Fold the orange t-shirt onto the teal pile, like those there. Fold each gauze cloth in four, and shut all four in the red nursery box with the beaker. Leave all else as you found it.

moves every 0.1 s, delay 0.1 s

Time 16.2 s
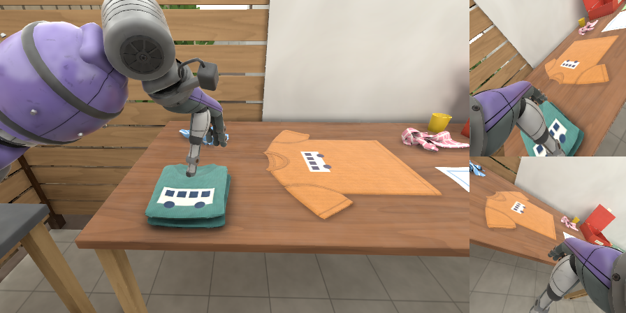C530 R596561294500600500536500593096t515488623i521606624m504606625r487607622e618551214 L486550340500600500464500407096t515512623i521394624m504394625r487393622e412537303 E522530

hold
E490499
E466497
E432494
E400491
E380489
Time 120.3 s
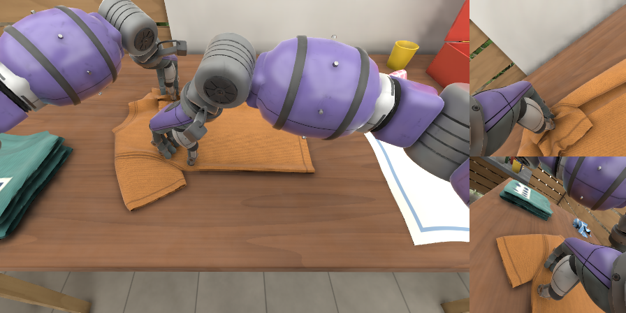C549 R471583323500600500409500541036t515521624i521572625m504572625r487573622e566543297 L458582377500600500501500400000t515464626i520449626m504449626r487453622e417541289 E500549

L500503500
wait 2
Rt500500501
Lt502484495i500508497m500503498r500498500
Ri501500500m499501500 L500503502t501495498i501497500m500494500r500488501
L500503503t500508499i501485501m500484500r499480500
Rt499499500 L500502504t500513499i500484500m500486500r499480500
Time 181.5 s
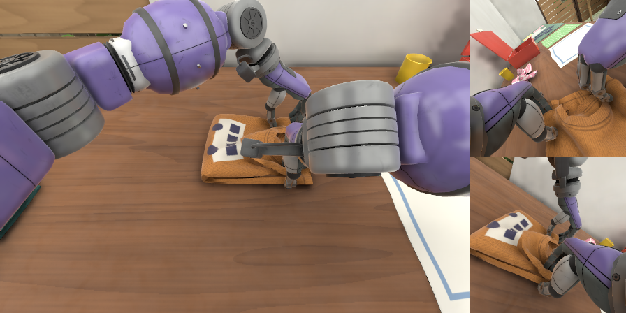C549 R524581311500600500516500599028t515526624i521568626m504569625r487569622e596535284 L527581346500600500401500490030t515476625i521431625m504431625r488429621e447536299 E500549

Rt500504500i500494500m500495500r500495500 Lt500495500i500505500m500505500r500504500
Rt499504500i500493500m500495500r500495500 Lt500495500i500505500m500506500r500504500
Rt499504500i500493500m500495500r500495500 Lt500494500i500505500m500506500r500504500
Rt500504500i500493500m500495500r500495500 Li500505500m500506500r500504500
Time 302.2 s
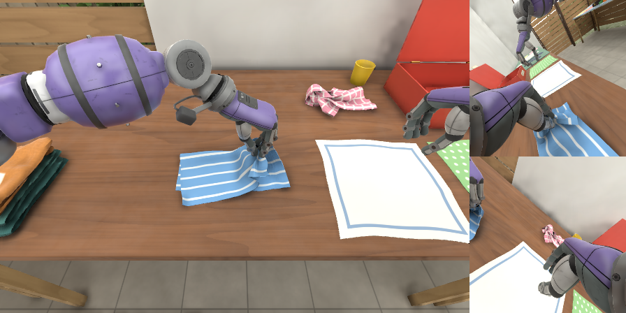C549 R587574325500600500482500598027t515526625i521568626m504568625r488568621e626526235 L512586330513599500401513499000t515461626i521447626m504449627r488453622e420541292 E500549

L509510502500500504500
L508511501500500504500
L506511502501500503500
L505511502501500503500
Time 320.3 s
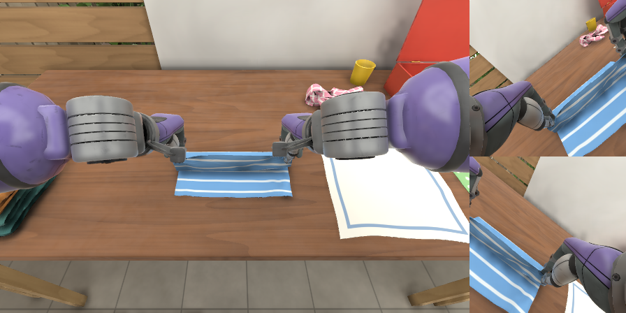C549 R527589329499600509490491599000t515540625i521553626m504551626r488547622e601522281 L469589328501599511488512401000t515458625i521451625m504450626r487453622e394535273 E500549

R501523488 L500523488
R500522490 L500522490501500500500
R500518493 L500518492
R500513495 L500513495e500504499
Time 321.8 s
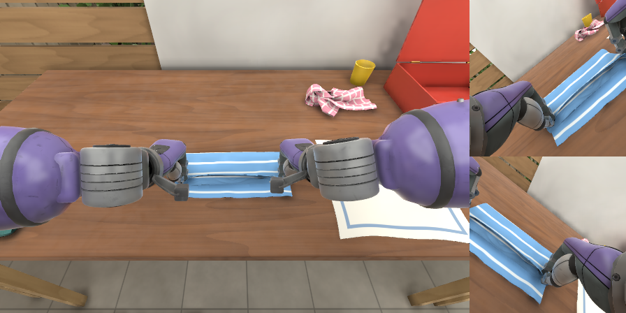C549 R528600324499599510490490599000t515540625i521553626m504551626r488547622e601529281 L469600323501599514487514402000t515458625i521450626m504450626r487453622e393542272 E500549

R500485508 L500485508
R499486509 L500486509
R499487510 L500487511
R500488511501501500500 L500488512
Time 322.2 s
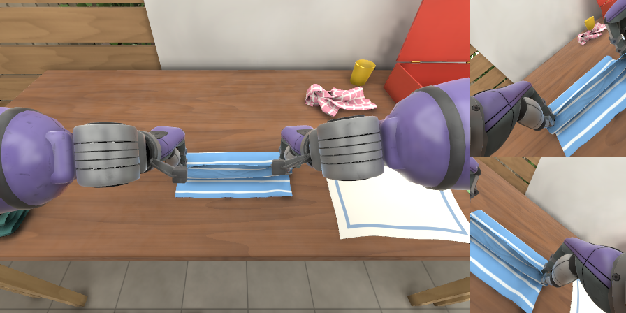C549 R528594327499599510490490599000t515540625i521553626m504551626r488547622e601525281 L469594326501599514487514402000t515458625i521450626m504450626r487453622e393539272 E500549

R500488513502502500500 L500488514501500499500
R500489514502503500500 L500490514502500499500
R500493511503504500500 L499494511504500500500
R500499505503504500500 L500498505504500500500
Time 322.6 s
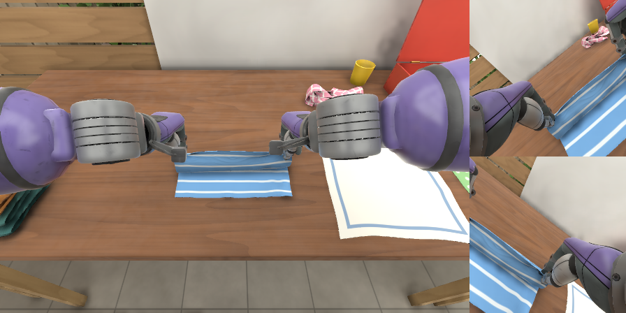C549 R528589333500599512493488599000t515540625i521553626m504551626r488547622e600522282 L469589332502599515488516402000t515458625i521450626m504450626r487453622e394537273 E500549

R500507497504503500500 L500506497504500499500
R500512492505502500500 L500513492504500499500e496507495
R500516489505502500500 L500517490505500499500e497509495
R500517490505503500500 L500516491505500500500
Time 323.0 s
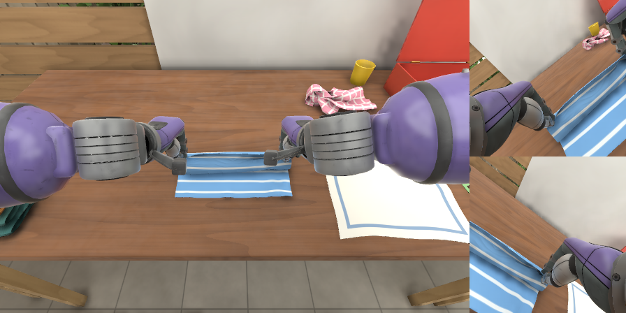C549 R528592331500598519497481598000t515540625i521553626m504551626r488547622e599525283 L469592331503598521488522403000t515458625i521450626m504450626r487453622e393539272 E500549

R500517491504503500500 L500517491505499500500
R500515492504502500500 L500515492505498499500
R500512493503502500500 L500512494504498499500
R500509495502502500500 L500508496503498500500
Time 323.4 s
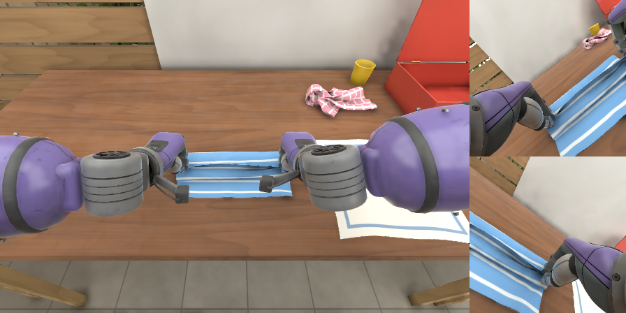C549 R528599328501597524501476597000t514541625i521552626m504550625r488547622e598531284 L469599327503596529490529405000t515458625i521450625m504450626r487453622e393544271 E500549

R500504498501501500500 L500505498502499500500
hold
R500501500
hold
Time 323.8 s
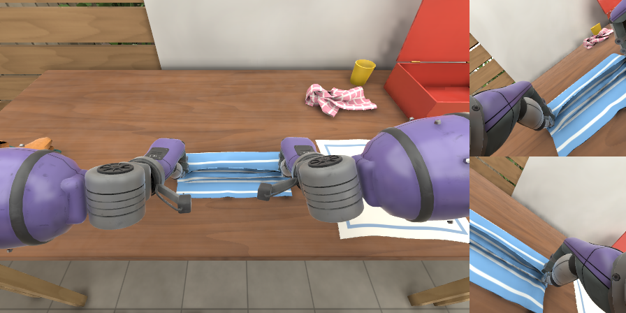C549 R528600327501597526502474597000t514542625i521552626m504550625r488547622e597533284 L469600327503595531491531405000t515458625i521450626m504450626r487453622e393546270 E500549

hold
Rt502508496i499496498m500501499r499505500 Lt501492497i500502499m500500499r500495500
Rt501495499i500507500m500510500r499514501 Lt500505499i500491500m499490500r500487500
Rt501486500i500513500m500513500r500518500 Lt500514500i501485501m500488499r500484500
Rt501484500i500515499m500515500r501512500 Lt499517500i500485501m500486500
Rt500485500r501509499 Lt500512500i500489500m500490500r500490500
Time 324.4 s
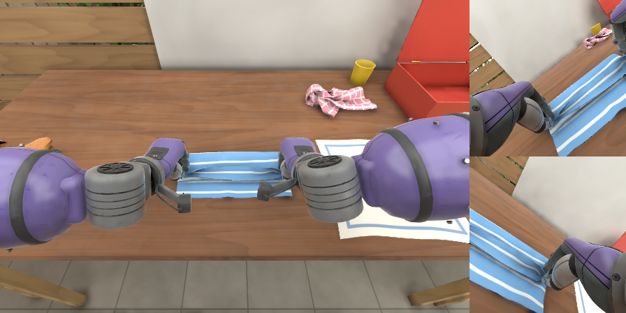C549 R528600327501597526502474597005t515538624i521558626m504558625r487559622e597533284 L469600327503595531491531405004t515462624i521443626m504443625r487442622e393546270 E500549

Rt500493500i500505500
Rt500499500i500501500m500501500
hold
Ri500499500
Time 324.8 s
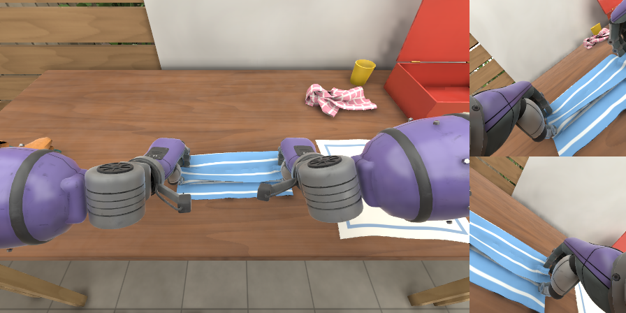C549 R528600327501597526502474597028t515525624i521568625m504568625r488568621e597533284 L469600327503595531491531405026t515473624i521432626m504433625r487432622e393546270 E500549

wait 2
R500500499499500500500 L500500498499500500500
R500500497498500500500 L500500496497500500500
R500500494496500500500 L500500494495500501500
R500500492495500500500 L500500492494500501500
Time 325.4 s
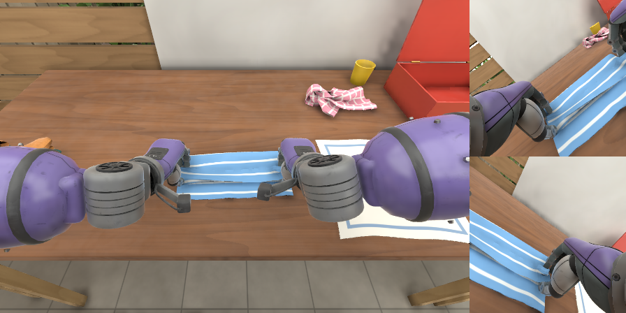C549 R528600326501597524502476597026t515526624i521567625m504567625r488568621e597533284 L469600326503596528491528405026t515474624i521432626m504433625r487432622e393546270 E500549

R500500492494500500500 L500500490493500501500
R500500491495500500500 L500500490494500501500
R500501490495500501500 L501501490494500500500
R500502489495499501500 L501501489494500500500
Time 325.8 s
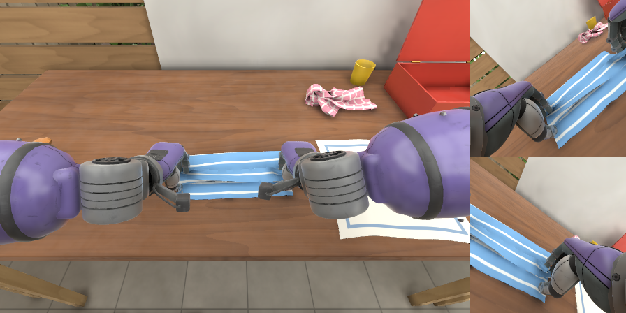C549 R528600323501599517502483598026t515526624i521567625m504567625r488568621e598532284 L469600322501598520490520403026t515474624i521432626m504433625r487432622e393544270 E500549

R499501488495499500500 L500501488495500501500
R499501488495499500500e500495500 L500501488495500501500e500495501
R499501489496499500500 L500501489495500500500
R500501491496498500500 L500501491495500500500
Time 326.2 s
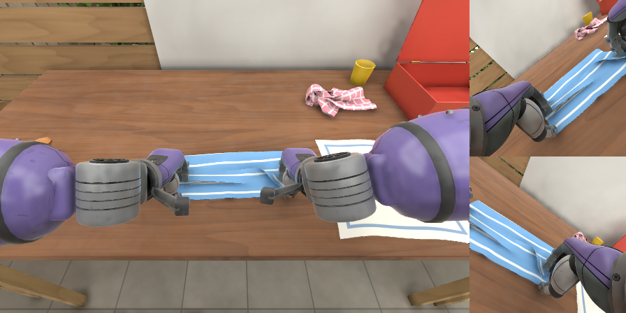C549 R527601317500600509501491600026t515526624i521567625m504567625r488568621e599531283 L469601316501599512490512401026t515474624i521432626m504433625r487432622e393544271 E500549

R502501493496498500500 L500501493496500501500
R503498495497498500500 L500499496496500501500
R503494497497496500500 L500494498496500501500
R503490498497495499500 L499490499496501500500
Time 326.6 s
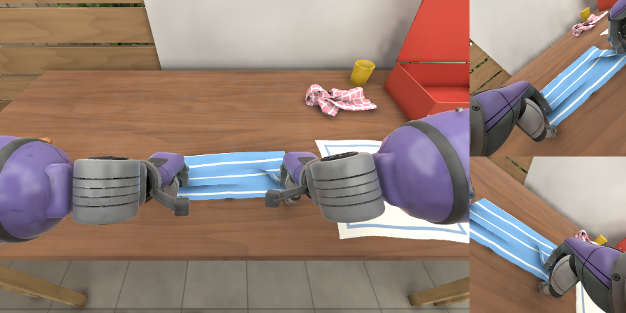C549 R528601314500600505498495600026t515526624i521567625m504567625r488568621e600530282 L469601314500600506490506401026t515474624i521432626m504433625r487432622e393543271 E500549

R503485498497493500500 L499485499496502500500
R503482498497492500500 L499482499497502500500
R503483499498493500500 L499483499498502501500
R502488499499495500500 L499487500498501500500
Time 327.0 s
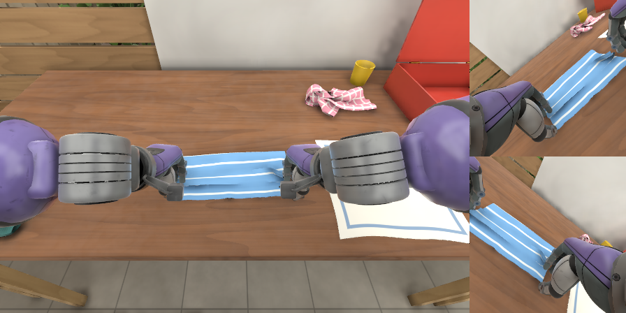C549 R529595314500600501488499599026t515526624i521567625m504567625r488568621e604525278 L469595313500600501488501401026t515474624i521432626m504433625r487432622e392539271 E500549

R501494500
L500498501
hold
hold
hold
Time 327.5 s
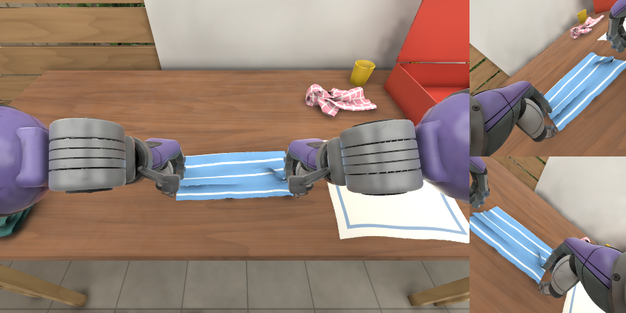C549 R530593313500600500485500599026t515526624i521567625m504567625r488568621e606523276 L469593313500600500487500401026t515474624i521432626m504433625r487432622e392537271 E500549

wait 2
R497500504t500505500i500495500m500496500r500496500 L502500504t500496500i500506500m500505500r500506500
R494500510 L503500508
R490501518i500495500m500496500r500496500 L505501514t500496500m500505500
R487501523t500501500i500499500m500500501r500497500 L506501518t500499500m500501500e510497511
R486501524t500505499i500497499m500499500e482495516 L507502519t500496499i500504499m500501499
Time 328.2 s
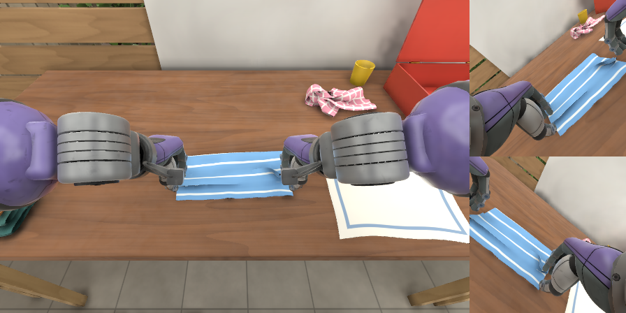C549 R528593316500600500485500599018t515530624i521563625m504564625r488564621e603523279 L469593315500600500487500401018t515471624i521437626m504437625r487437622e393537272 E500549

R486501523t500501500i500499500m501500500e482495515 L507501519t500499500i500501500m500501500
R488501521t500505499i500496499m500498499e485499512 L506502517t500499500i500501500m500501500
R489502518t500499500i500501500m500498500 L505502515t500495499i499503499m500502500
R491503516t500502500i500499500m500499500 L505503513t500500501i500499500m500501500
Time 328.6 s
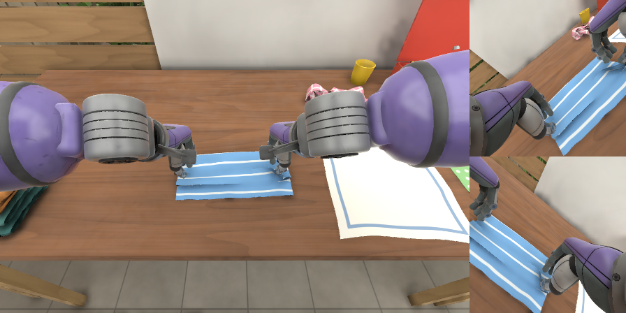C549 R522593326500600500485500599014t515533624i521561625m504563625r488562621e596522285 L472593323500600500487500401014t515468624i521440625m504438625r487438622e397536277 E500549

R492503514t500498501i500502501m500499501 L504503511t500500501m500500501
R493503511t500502500i500499500m500501500 L503503509m500499501
R495504508t500498500i500501500m500499500 L502503506i500499500m500499500
R497504505t500499500 L502504504
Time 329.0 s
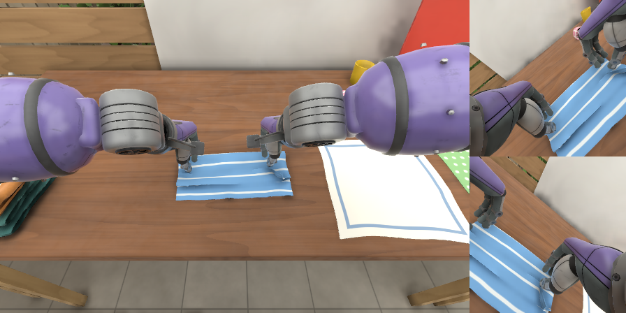C549 R519594332500600500485500599013t515533624i521561625m504562625r488562621e592523288 L474594328500600500487500401013t515468625i521439625m504439626r487438622e399537279 E500549

R498505503 L501505503
R498506502 L501506502
R499507502 L501507501
R499508502 L501509501501500500500
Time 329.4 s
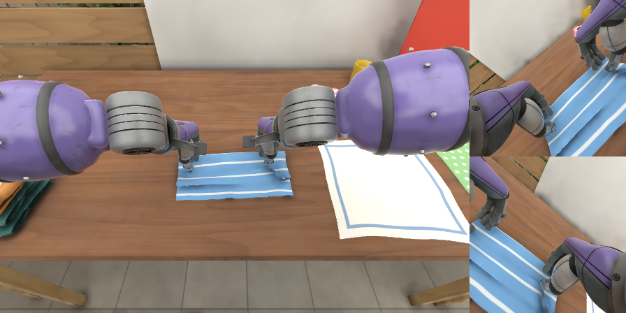C549 R517597334500600500485500599013t515533624i521561625m504561625r488562621e590524289 L475597330500600500487500401014t515468625i521439625m504438625r487438622e400538280 E500549

R499510501501500500500 L500510501
R499511501 L500510501501500500500
R499511501 L500511501
R500508500 L500509500
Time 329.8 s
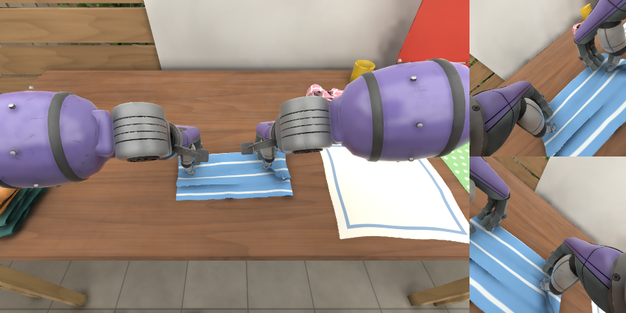C549 R517601335500600501485499599014t515532624i521561625m504561625r488562621e589527290 L475600331500600501487501401014t515468625i521439625m504438625r487438622e401541280 E500549

R500506500501500500500 L500506500
hold
hold
L500501500
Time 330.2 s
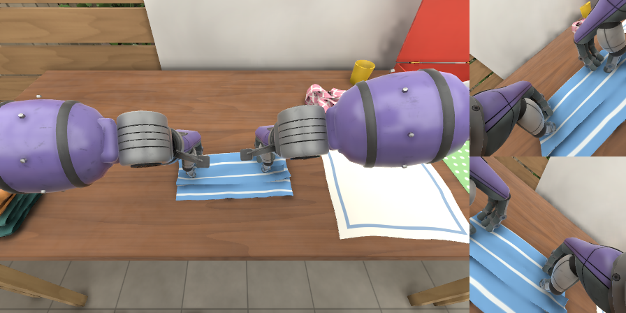C549 R516603335500600502485498599014t515532624i521561625m504561625r488562621e589529290 L475603331500600501487501401014t515468625i521439625m504438625r487438622e401542280 E500549

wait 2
Lt500500499
R500501500t500496500i500503500m500504500r500503500 Lt500503499i500498500m500498500r500498500
R501501499t500490500i500509500m500509500r500509500 L500501499t500510499i500492500m500492500r500492500
R501501497t500482500i500514500m500514500r500514500 L500501498t500517499i500487500m500487500r500487500
R501501497t501475499i500517500m500517500r500515500 L500500497t500524499i500483500m500484500r500487500
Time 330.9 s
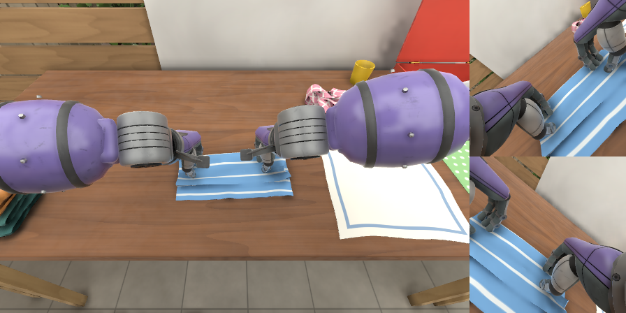C549 R517603335500600502485498599016t515532624i521563625m504563625r488563621e589529290 L475603331500600501487501401015t515468624i521438625m504437625r487437622e401542280 E500549

R500501496t501471498i500518500m500518500r500517500 L499500496t500528498i500482500m500482500r500484500
R500501496t501469497i500518500m500518500r500517500 L499500497t500530497i500482500m500477499r500481500
R500501497t500469495i500518500m500518500r500517500 L499501497t500529496i500482500m500473498r500481500
R501500497t500475495i500514500m500514500r500513500 L500500497t500517499i500485500m500479499r500484499
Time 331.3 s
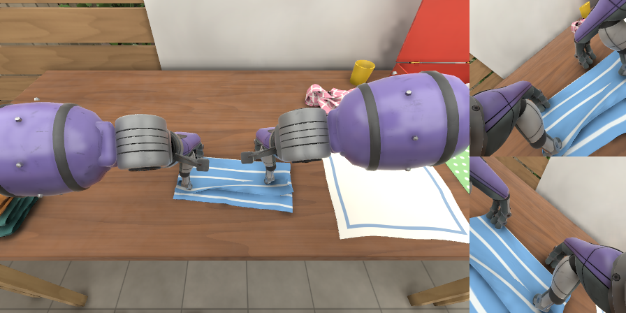C549 R517603334500600502485498599064t516504623i521583625m504583625r488583622e590529290 L475603329500600501487501401062t515495623i521418625m504418625r487419622e401543279 E500549

R501500497t499496500r500510500 L500500497t500500503m500492501r500490499
R500500497t499510504 L499500497t500491504i500496500m500502501
R500500497t499511504 L499500497
R500500496t499509503 L499500496t500495501
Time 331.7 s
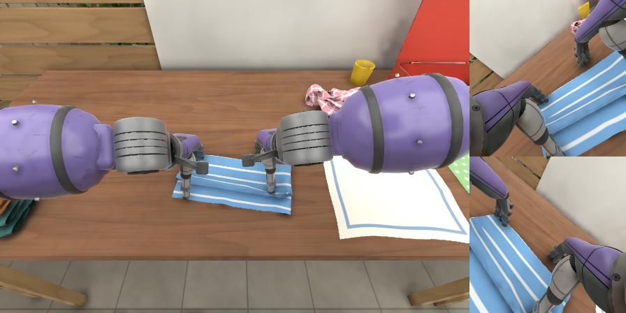C549 R517603332500600502485498599096t516485622i521600625m504600625r488600622e590529290 L475603328500600501487501401096t515512623i521400625m504397625r487400621e400543279 E500549

R501500497 L500500496
R501500497t500505501 L500500497
R501501497 L500500497
R500501497t499503500 L500500497e499495501
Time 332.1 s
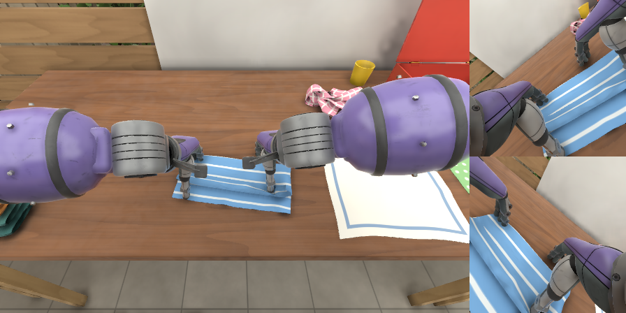C549 R517603331500600502485498599093t515492624i521600625m504600625r488601622e591529289 L474603326500600501487501401092t515507624i521400626m504399625r487399621e400543278 E500549

R500501497 L500500497e499496501
R501501497t499502500e500497500 L499500497
R501501497500500500500e500496500 L499500497
R500501496e502500499 L499500497
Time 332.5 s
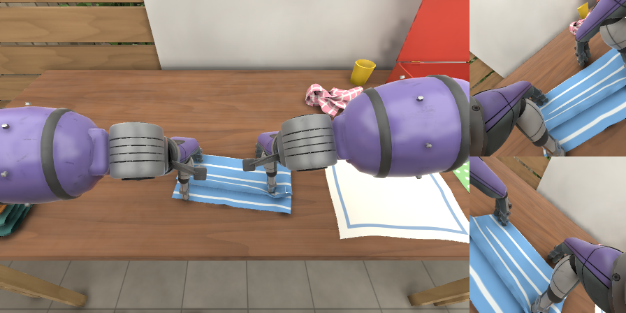C549 R517603330500600501485499599090t515495624i521600625m504600625r488601622e591528289 L474603325500600501487501401092t515507624i521400626m504399625r487399621e399542278 E500549

R500501496t500499500e502501499 L500500496
R501501497500500500500t500499500 L500500496
R501500497t500498500 L499500497
R500500496t500498500 L499500497
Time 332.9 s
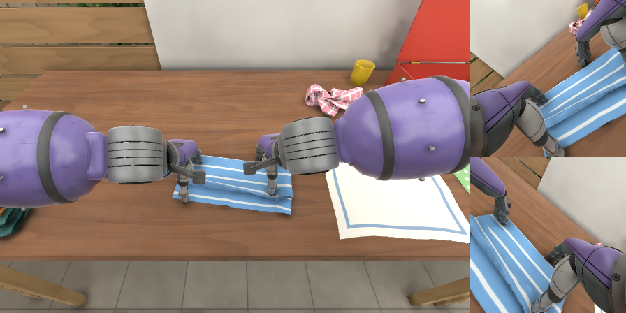C549 R518603328500600501485499599090t515495624i521600625m504600625r488601622e591528289 L474603324500600501487501401092t515507624i521400626m504399625r487399621e399542278 E500549

R500501496 L500500497
R501501497 L500500497
R501500497t501499500 L500500497
R501500497500500500500 L500500497
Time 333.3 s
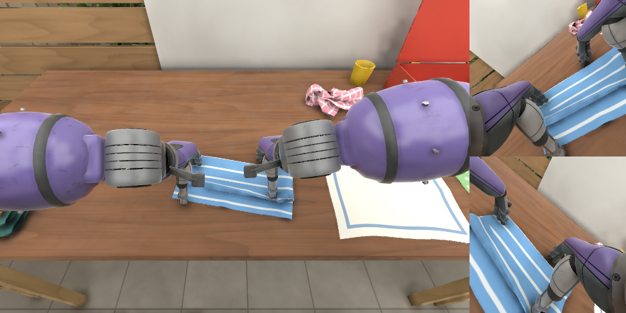C549 R518603327500600501485499599091t515494625i521600625m504600625r488601622e592528289 L474603322500600501487501401092t515507624i521400626m504399625r487399621e398542277 E500549

R500501497 L499501497
R500501498t500499500 L499501498
L500500499
hold
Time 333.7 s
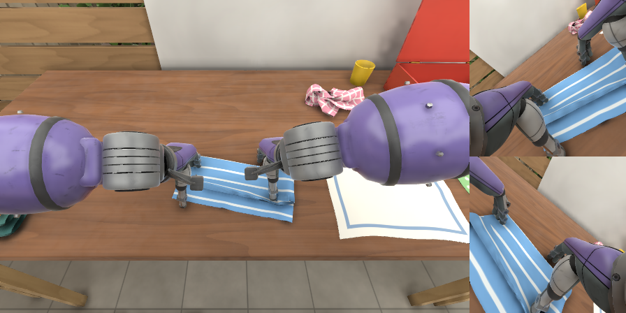C549 R518603326500600501485499599091t515493625i521600625m504600625r488601622e592529288 L474603321500600501487501401092t515507624i521400626m504399625r487399621e398542276 E500549

hold
R500498500 L500498500
R500496500 L500495500
R500492500t500500499 L500492500
R500489500500500500500 L500490500499500500500
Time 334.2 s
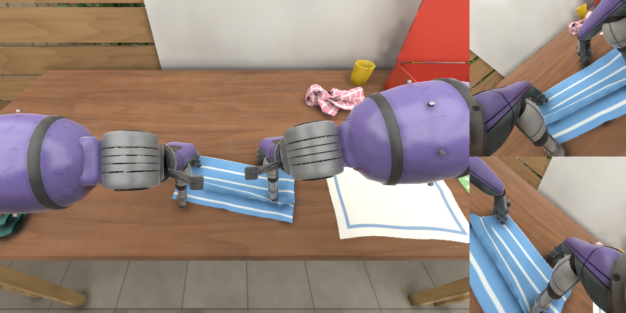C549 R518603325500600501485499599092t515493624i521600625m504600625r488601622e592528288 L474602321500600501487501401092t515507624i521400626m504399625r487399621e398542277 E500549

R500488500t500501500 L500489500
R500489500 L500488500
R500488500 L500488500
R500489500499500500500 L499489500
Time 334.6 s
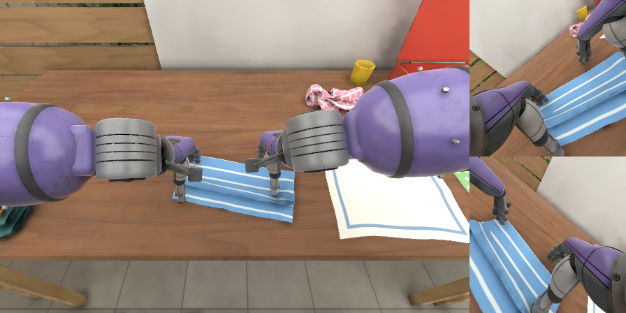C549 R518598325500600501485499599092t515493624i521600625m504600625r488601622e593526288 L474598321500600500487500401092t515507624i521400626m504399625r487399621e397540277 E500549

R501491501 L499491500
R501494501 L500493500
R500497500
hold
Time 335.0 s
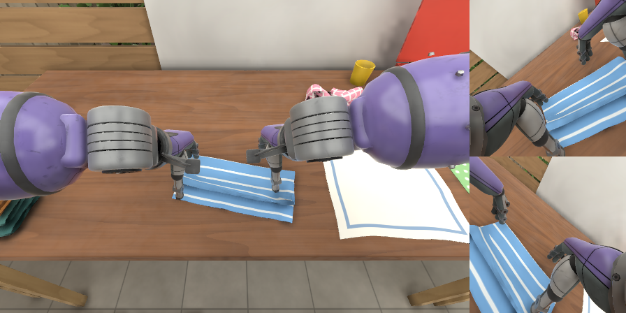C549 R518594326500600500485500599091t515494624i521600625m504600625r488601622e593523287 L474594321500600500487500401092t515507624i521400626m504399625r487399621e397538277 E500549

R500500500
hold
Rt500503500i500497500m500497500r500497500 L500500501t500496500i500502500m500503500r500504500
R501500499500502500500t500508500i500492500m500492500r500492500 L501500502500501501500t500490500i500508500m500509500r500509500
R502500498500504500500t500512500i500488500m500488500r500488500 L502500504t500487500i500511500m500512500r500513500
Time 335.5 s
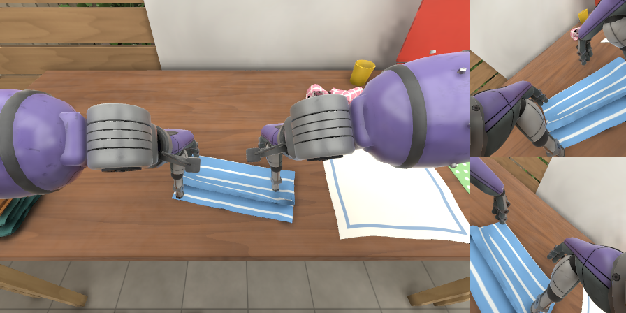C549 R518594325500600500485500599088t515495625i521598626m504598625r488599622e593523287 L474594321500600500487500401089t515505624i521401626m504401625r487401621e397538277 E500549

R502501497500506500500t500511500i500489500m500488500r500488500 L504501507500502500500t500488500i500511500m500512500r500513500
R503502497500507500500t500511500i500489500m500488500r500488500 L505502509500503499500t500487500i500511500m500512500r500513500
R503502497500508500500t500511500i500489500m500488500r500488500 L505502509500503500500t500487500i500511500m500512500r500512500
R503502497500508500500t500510500i500489500m500488500r500488500 L504502509500502500500t500488500i500511500m500512500r500512500
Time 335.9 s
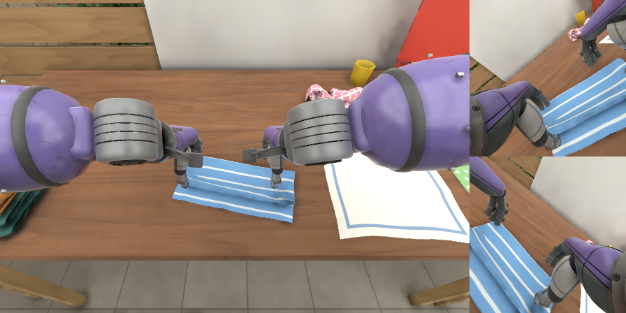C549 R519594325500600500493500600063t515508625i521586626m504585625r488586622e593524288 L475594324500600500484500401062t515491624i521414626m504414625r487416621e398538278 E500549

R503502496500507500500t500510500i500489500m500493500r500490500 L504502509500502500500t500491500i500511500m500510500r500505500
R503503496500507500500t500508500i500495500m500495500r500495500 L504503508500503500500t500498500i500502500m500501500r500503500
R503503497500506500500t500503500i500496500m500497500r500497500 L504503507t500502500i500502500m500501500r500502500
R502503498500506500500t500499500m500499500 L503503506500502500500t500502500i500502500
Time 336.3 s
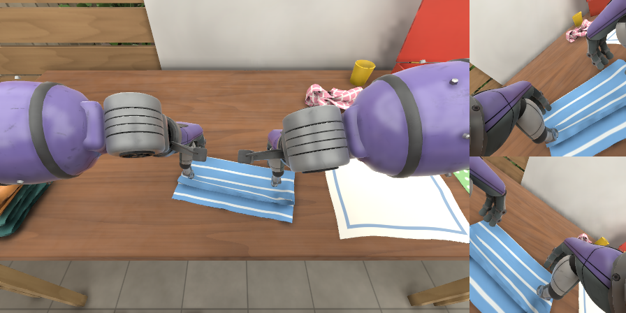C549 R521595323500600500504500600039t515520625i521573626m504574625r488573622e592525288 L477595327500600500481500402038t515479624i521426626m504427625r487426621e400538279 E500549

R502503498500505500500t500503499i500496499m500498499 L503504505500502500500t500496499i500506499m500503499e503498503
R502504498500505500500t500502500i500499500m500499500 L503504505500502500500t500498500i500503500m500502500
R502504498500504500500t500504500i500498500m500499500 L502503505t500498500i500502500m500501500
R502504498500503499500t500501500i500501500 L502504504500501500500t500494499i500503499m500501500
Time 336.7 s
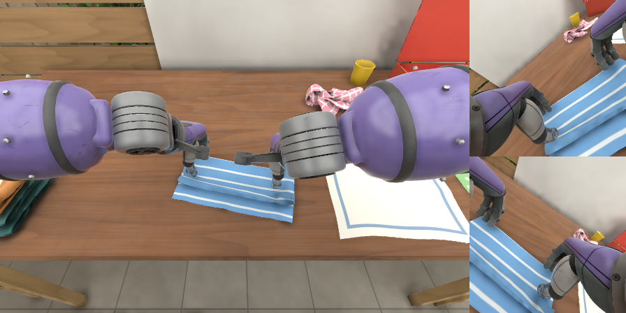C549 R522597322500600500512500599033t515522624i521570625m504572625r488572622e591526289 L478597330500600500478500402035t515479624i521429625m504427625r487428621e401538281 E500549

R501504498500503499500i500501500 L502504503500502500500t500499500i500500499m500500501
R501505498500503500500t500499500 L501505502t500495500i500502500m500502500
R501506498 L501506502500501500500t500502501i500497501m500501500
R501506498500502500500 L501506502
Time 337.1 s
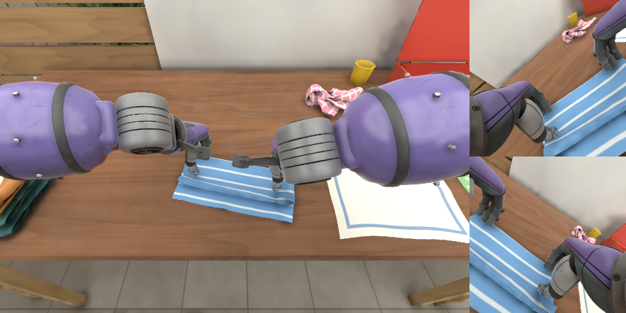C549 R522598321500600500516500599033t515523624i521571625m504571625r488572622e590527290 L479598331500600500476500403032t515476624i521431625m504428625r487428621e402539281 E500549

R501506499 L501506502i500498500
R501506500e498501501 L500505501
R500505500e499499501 L500505500
R500504500 L500504500500501500500
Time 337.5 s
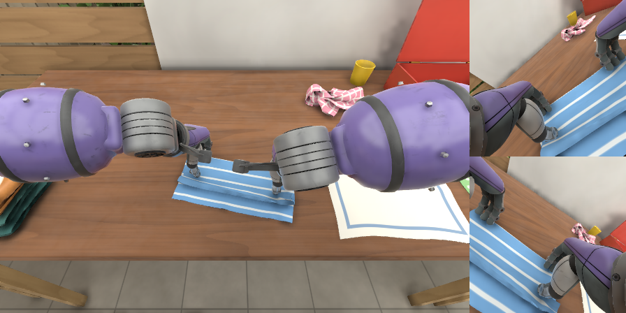C549 R523601321501600500518500598034t515523624i521571625m504571625r488572622e590529290 L479601332500600500476500403034t515477625i521429625m504429625r487428621e403540281 E500549

R500503500 L500504500
R500504500 L500504500
R500504500 L500503500
R500503500 L500503500
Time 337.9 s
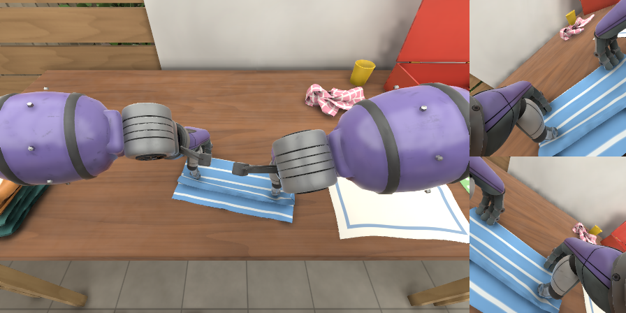C549 R522603321500600500518500598034t515523624i521571625m504571625r488572622e589529290 L479603332500600500475500403034t515477625i521429625m504429625r487428621e403541281 E500549

R500502500
R500502500 L500502500
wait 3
R500502499t500497500i500503500m500503500r500502500 L500501499t500503500i500497500m500497500r500498500
R500502498t500490500i500509500m500508500r500508500 L499501497500499500500t500510500i500492500m500492500r500492500
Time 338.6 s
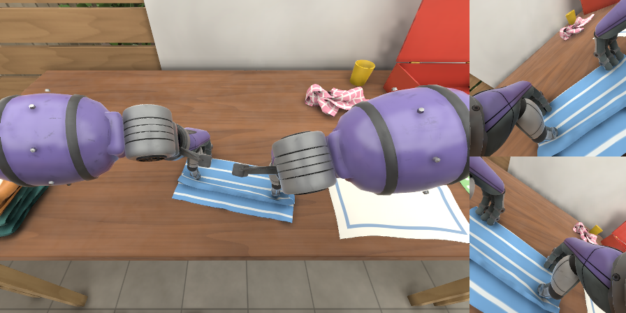C549 R522603321500600500518500598034t515522624i521571625m504571625r488572622e589530290 L479603332500600500475500403034t515477624i521429625m504429625r487428621e403542281 E500549

R500502497t500482499i500514500m500513500r500513500 L499501496t500518499i500487500m500487500r500487500
R500501496500499500500t500474499i500517500m500516500r500516500 L499501496t501525499i500483500m500483500r500484500
Rt500470497i500517500m500518500r500518500 L499501496501499500500t501530497i500478499m500480500r500483500
R500501497500499500500t500469495i500517500m500518500r500515499 L499501496t501530495i500476498m500476499r500486500
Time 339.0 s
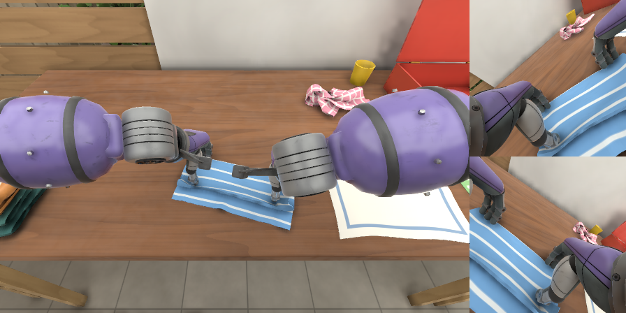C549 R522603320500600500517500599061t515508624i521585626m504584625r488585622e589530290 L479603330500600500476500403060t515492624i521417625m504417625r487416622e402542281 E500549

Rt500476493i500515499m500517500r500514500 L499501496500499500500t501526492m500477498r500483500
R499500498t500495500 L499500497t500511496i500493499m500489499
R499500497500499500500t500506503i500504499r500507500 L499500497500499500500t499495502m500499500
R499500497t500509504r500504500 L500500496t499489505m500503501
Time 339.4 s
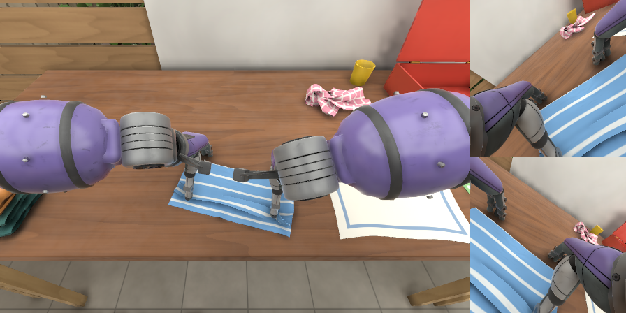C549 R522603319500600500516500599096t515478619i521604625m504603626r488602622e590530290 L478604329500600500477500403096t516523618i521393624m504392624r487397622e402542280 E500549

R500500497500499500500 L500500496t500490504
R500500498t500503501 L499500496500499500500t500495502
R500500498500499500500 L499500496
R499500498 L500500496
